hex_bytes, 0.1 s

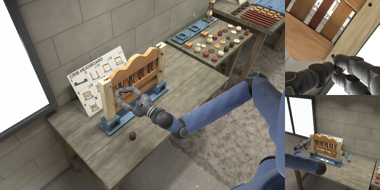R -99 831 773, -76 4 64, -53 52 -67, 0, tips 0 -8 177, 15 12 178, -15 10 178. Base. Camera 1889, 1 74 68, 100 -1 0

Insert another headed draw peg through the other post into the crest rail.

7FC7FE8057F580C7A9FFF800800800800800800800800800800800800
